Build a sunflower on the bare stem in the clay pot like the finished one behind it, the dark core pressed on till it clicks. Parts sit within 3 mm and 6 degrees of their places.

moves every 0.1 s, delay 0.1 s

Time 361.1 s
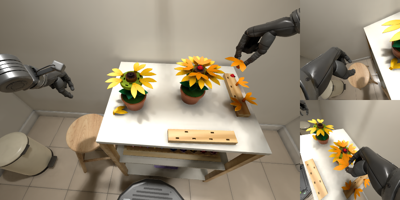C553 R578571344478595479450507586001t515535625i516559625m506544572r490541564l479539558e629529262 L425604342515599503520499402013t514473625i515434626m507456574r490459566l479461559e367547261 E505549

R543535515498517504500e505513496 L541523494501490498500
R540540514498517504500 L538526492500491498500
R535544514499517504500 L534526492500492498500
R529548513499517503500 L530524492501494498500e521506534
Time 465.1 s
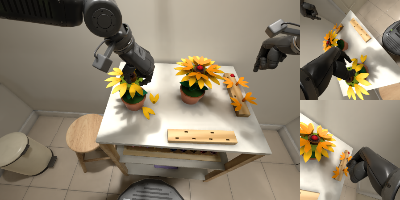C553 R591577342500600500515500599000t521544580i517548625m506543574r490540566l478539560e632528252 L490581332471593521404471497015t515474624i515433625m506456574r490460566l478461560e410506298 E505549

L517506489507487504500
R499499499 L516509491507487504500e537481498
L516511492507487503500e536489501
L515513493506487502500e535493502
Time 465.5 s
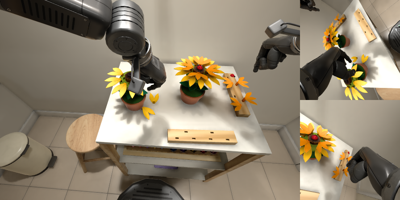C553 R591577342500600500515500599000t521544580i517548625m506543574r490540566l478539560e632528252 L497585328461589523409466476015t515474624i515433625m506456574r490460566l478461560e425496296 E505549

L514514494507487501500e534497504
L512516496508486501500e532502508
L511517497508486501500e529509512
L510519498508486501500e527513514
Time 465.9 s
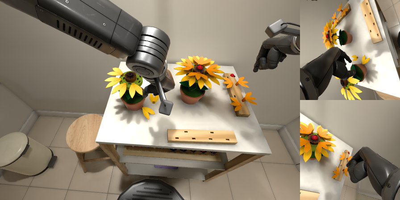C553 R591577342500600500515500599000t521544580i517548625m506543574r490540566l478539560e632528252 L502591326454586524416468456015t515474624i515433625m506456574r490460566l478461560e438494298 E505549

L509519499508487500500e526518515
L506522500509487500500e525522516
L504525501511488501500e526527518
L503530503514492501500e525535521
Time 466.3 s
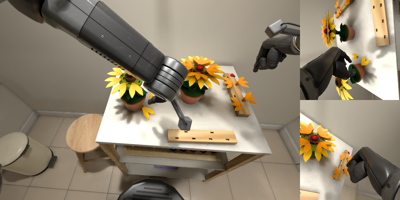C553 R590577342500600500515500599000t521544580i517548625m506543574r490540566l478539560e632528252 L506599326449582525426473438015t515474624i515433625m506456574r490460566l478461560e449501304 E505549

L501533505516496501500e522542522
L497535507517498500500e518548521
L494532508517500499500e510550519
L493526507515501499500e503546516
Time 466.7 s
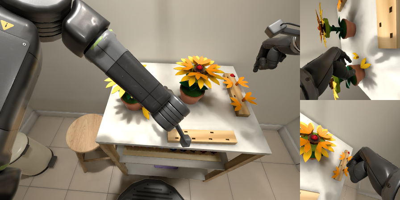C553 R590577342500600500515500599000t521544580i517548625m506543574r490540566l478539560e631528252 L506612329446575539431488429015t515474624i515433625m506456574r490460566l478461560e457517312 E505549

Re500499499 L491521507512501499500e498539512
L489519509509501499500e492534509
L487519512505501500500e485530508
L486516513503500501500e480527507
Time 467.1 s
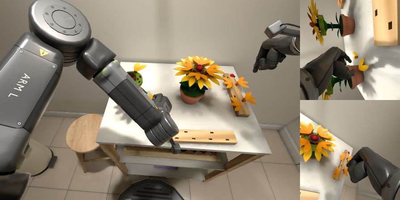C553 R590577342500600500515500599000t521544580i517548625m506543574r490540566l478539560e631528252 L503622334448569551430499429015t515474624i515433625m506456574r490460566l478461560e457535318 E505549

L486513512e479524505
L488507511e479516503
L490505508e485511501
L494502504e490505501
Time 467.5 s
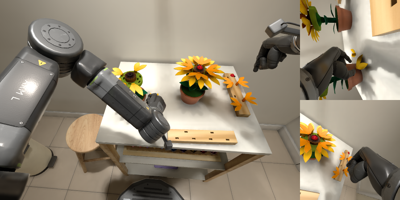C553 R590577342500600500515500599000t521544580i517548625m506543574r490540566l478539560e632527252 L498626339447567552430500429015t515474624i515433625m506456574r490460566l478461560e448544319 E505549

hold
hold
hold
hold
hold
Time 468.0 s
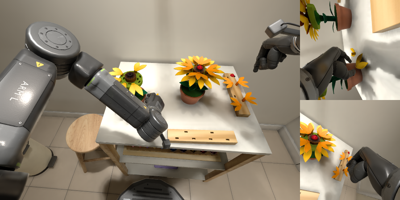C553 R591577342500600500515500599000t521544580i517548625m506543574r490540566l478539560e632527252 L497627339447567552430500429015t515474624i515433625m506456574r490460566l478461560e446545320 E505549

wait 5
L496504502e491509501
L493509505499501500500e485518500
L492511505e484519500
L494510504e490516499
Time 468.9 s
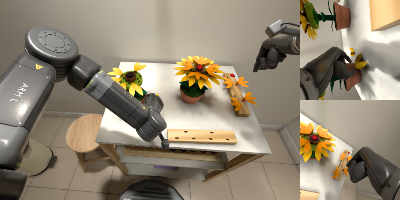C553 R590577342500600500515500599000t521544580i517548625m506543574r490540566l478539560e631527252 L496629340447568552429499429015t515474624i515433625m506456574r490460566l478461560e443548320 E505549

L496508502500500499500e492514499
L498505501e494511499
L498502500e496508499
hold
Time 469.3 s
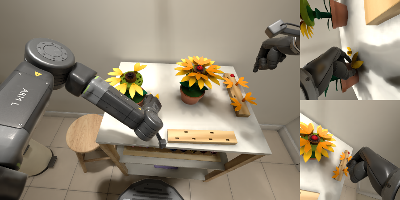C553 R591577342500600500515500599000t521544580i517548625m506543574r490540566l478539560e632527252 L495633342448568551429499429015t515474624i515433625m506456574r490460566l478461560e439554320 E505549

hold
Lt500497500i500503500
Lt500491500i501508500
L499500499t500498500i500502500e496505500
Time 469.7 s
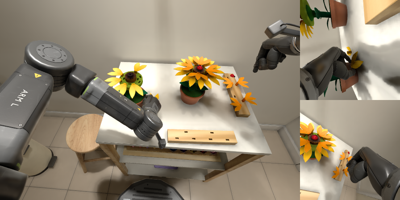C553 R591577342500600500515500599000t521544580i517548625m506543574r490540566l478539560e632527252 L494633342448568551429500429013t515473624i515434625m506456574r490460566l478461560e438555319 E505549

Lt500498500i500502500m500500499r500500499l500500499e497507499
Lt500497500i500504500m499500500r499500500l501500500
hold
Lt500495500i500505500m500500501
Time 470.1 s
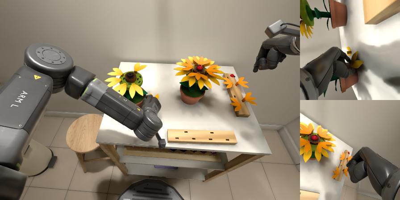C553 R591577342500600500515500599000t521544580i517548625m506543574r490540566l478539560e632527252 L494633342448568552429500429005t515468624i516439626m506456574r490460566l479461559e437557319 E505549

Lt500498499
Li500502499m500500499r500500499l500500499
Lm500500498e498503500
Lr500500498e497507499
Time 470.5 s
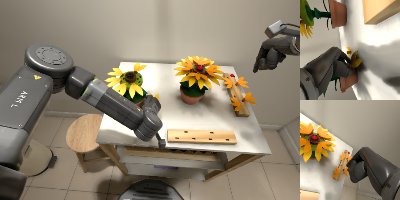C553 R591577342500600500515500599000t521544580i517548625m506543574r490540566l478539560e632527252 L494633342448568552429499429003t515467624i516442626m506456574r490460566l479461559e437557319 E505549

Ll500500499
hold
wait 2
L500498499
L501496498m500500499
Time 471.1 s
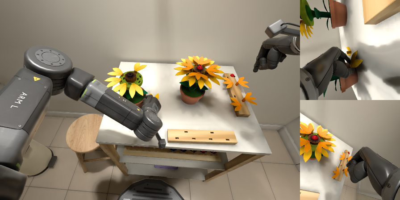C553 R591577342500600500515500599000t521544580i517548625m506543574r490540566l478539560e632527252 L494633342448568551429499429003t515466624i516442625m506456573r490460564l478461558e436558319 E505549

L502494496
L504493495
L509488494499497500500
L514481494498494500500
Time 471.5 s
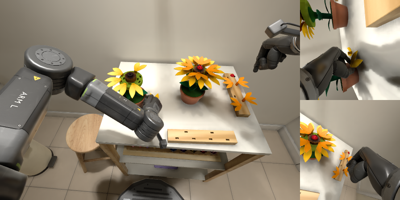C553 R591577342500600500515500599000t521544580i517548625m506543574r490540566l478539560e632527252 L495631341448568552429500429003t515466624i516442625m506456572r490460564l478461558e437558319 E505549

L519469495497490499500
L521458497495488498500
L519449500494487495500e513479501
L513444504493488492500e504473500
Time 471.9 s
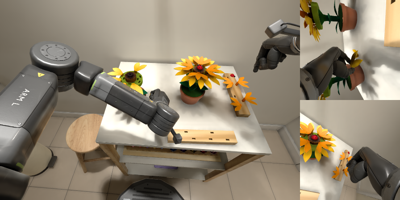C553 R591577342500600500515500599000t521544580i517548625m506543574r490540566l478539560e632527252 L502620339443571542438497421003t515466624i516442625m506456572r490460564l478461558e444555320 E505549

L505442509493490489500e491473499
L497444514493491487500e480475498
L487449519495493488500e470481497
L479455521498496490500e466484495
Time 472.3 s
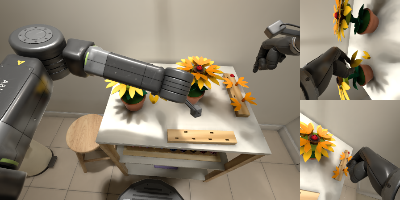C553 R590577342500600500515500599000t521544580i517548625m506543574r490540566l478539560e631527252 L506598342449582526450496413003t515466624i516442625m506456572r490460564l478461558e440544320 E505549

L472469517499498491500e462489492
L469482511500498492500e461496491
L471495502500499494500
L477504496500501495500
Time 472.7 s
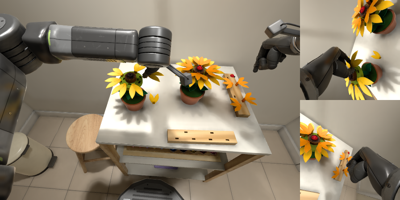C553 R591577342500600500515500599000t521544580i517548625m506543574r490540566l478539560e632527252 L497585349459589522454501411003t515466624i516442625m506456572r490460564l478461558e425540317 E505549

L487506496500501497500
L494510498
L498510499
L499508499t500499500
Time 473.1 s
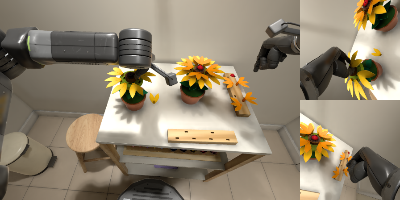C553 R591577342500600500515500599000t521544580i517548625m506543574r490540566l478539560e632527252 L491587348464591522454502411003t515466624i516442625m506456572r490460564l478461558e418542315 E505549

hold
hold
hold
hold
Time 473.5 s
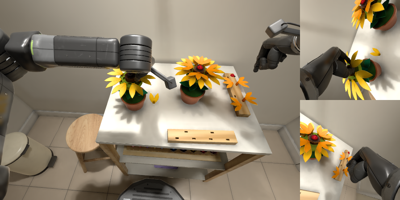C553 R591577342500600500515500599000t521544580i517548625m506543574r490540566l478539560e632527252 L491590348463591521454502411003t515467624i516442625m506456572r490460564l478461558e417543315 E505549

hold
hold
L499499499
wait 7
L498499498
hold
hold
Lt501498500
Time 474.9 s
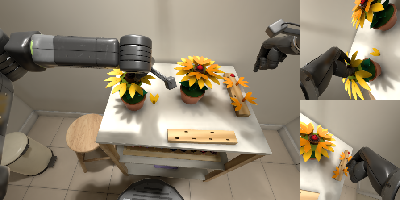C553 R591577342500600500515500599000t521544580i517548625m506543574r490540566l478539560e632527252 L491590348463591521454502411003t515467624i516442625m506456572r490460564l478461558e417543315 E505549

hold
hold
hold
Lt500499500
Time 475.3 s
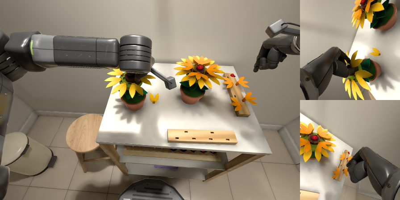C553 R591577342500600500515500599000t521544580i517548625m506543574r490540566l478539560e632527252 L491590348463591521454502411002t516466624i516442625m506456572r490460564l478461558e417543315 E505549

hold
hold
hold
L499499500498501499500
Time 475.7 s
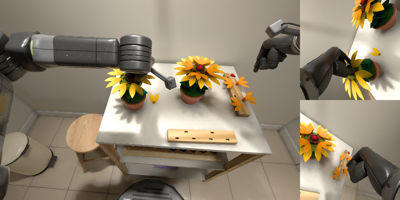C553 R591577342500600500515500599000t521544580i517548625m506543574r490540566l478539560e632527252 L491590348463591521454502411003t516466625i516442625m506456572r490460564l478461558e417543315 E505549

L499500501497502499500
hold
hold
hold
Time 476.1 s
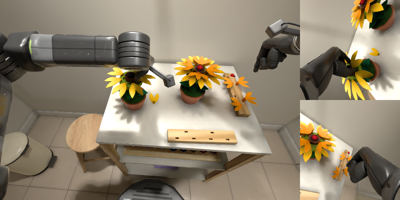C553 R591577342500600500515500599000t521544580i517548625m506543574r490540566l478539560e632527252 L491590348464591520452500412003t516466625i516442625m506456572r490460564l478461558e417544314 E505549

hold
Lt499498499
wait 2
Lt500499500
hold
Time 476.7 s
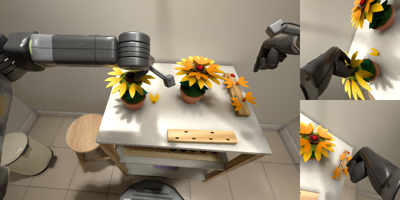C553 R591577342500600500515500599000t521544580i517548625m506543574r490540566l478539560e632527252 L491590348464591520452500412002t515466624i516442625m506456572r490460564l478461558e417544314 E505549

hold
L498500499501498499500
L498501499501496498500
L498502498
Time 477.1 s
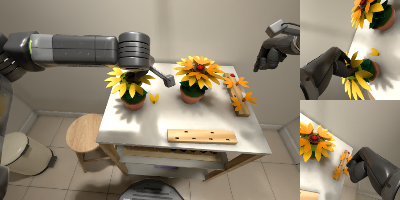C553 R591577342500600500515500599000t521544580i517548625m506543574r490540566l478539560e632527252 L491590348465591520453501412003t515466624i516442625m506456572r490460564l478461558e417544314 E505549

L499502498
Lt501498499
L499501499
L498501499
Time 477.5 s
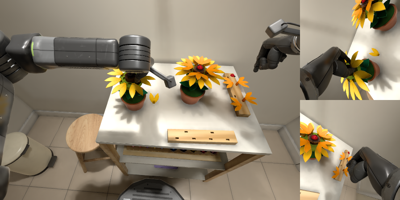C553 R591577342500600500515500599000t521544580i517548625m506543574r490540566l478539560e632527252 L491591348465592519455502411002t515466624i516442625m506456572r490460564l478461558e417545314 E505549

L498501499t500499500
L498500499
L499500499
Lt500499500i500501500
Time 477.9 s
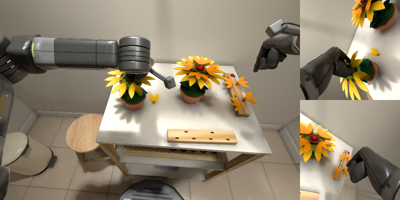C553 R591577342500600500515500599000t521544580i517548625m506543574r490540566l478539560e632527252 L491592348465592519455502411002t515466624i516442625m506456572r490460564l478461558e417545314 E505549

Lt500501500i500499500
Li500498500
Lt501502500
hold
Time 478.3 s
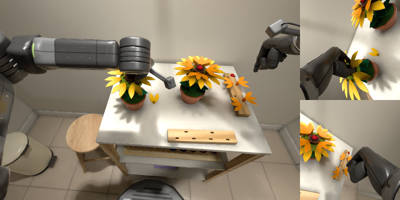C553 R591577342500600500515500599000t521544580i517548625m506543574r490540566l478539560e632527252 L491592348465592519455502411003t515467624i516441625m506456572r490460564l478461558e417545314 E505549

Lt500501500i499498500m500500501r500500501l500500501
hold
Lm500500502r500500501
Li500498500r500500501l501500501
Li500499500
Lm500501500
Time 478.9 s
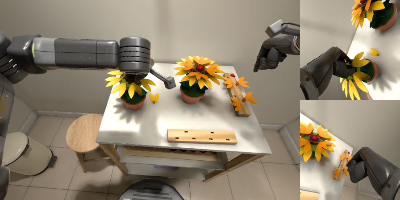C553 R591577342500600500515500599000t521544580i517548625m506543574r490540566l478539560e632527252 L491592348465592519455502411006t515468624i515438625m506456574r490460566l478461559e417545314 E505549

hold
L498498499
L498497500
L498495500
L498494500
L497493499
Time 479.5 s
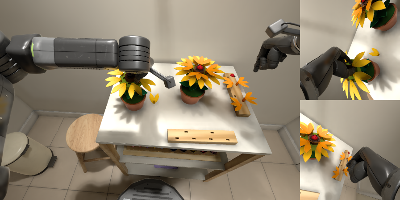C553 R591577342500600500515500599000t521544580i517548625m506543574r490540566l478539560e632527252 L491591348465592519455502411006t515468624i516438625m506457574r490460566l479461560e417545314 E505549

L497491499499500498500
L497488499498500495500
L497484499496500491500
L498479499493500488500e485496493
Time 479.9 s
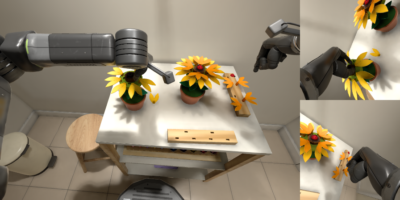C553 R591577342500600500515500599000t521544580i517548625m506543574r490540566l478539560e632527252 L490588348468593518455502411006t515468624i516438625m506457574r490460566l479461560e415544314 E505549

L499477499492500485500e482495491
L499477500491500484500t500501500
L498481500492500484500
L498487500493500486500
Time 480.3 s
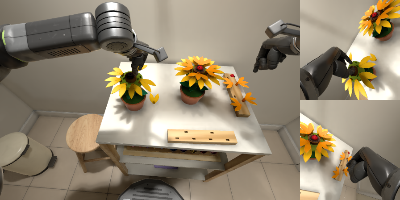C553 R591577342500600500515500599000t521544580i517548625m506543574r490540566l478539560e632527252 L491580348486599508456501410006t515468624i516438625m506457574r490460566l479461560e408543311 E505549

L498492499495500491500
L498496499497500495500
L499498499
L499499499500500500500
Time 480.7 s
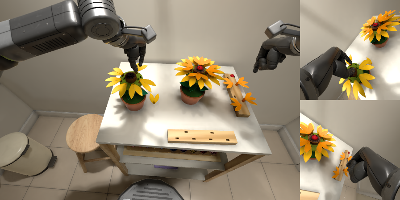C553 R591577342500600500515500599000t521544580i517548625m506543574r490540566l478539560e632527252 L491577348500600500456500410007t515469624i516438625m506457574r490460566l479461560e404545308 E505549

hold
Li500499500
Lt514495500i499489501m500500505r500500501
Lt537478492i498458498m498489532r500500517l500501506
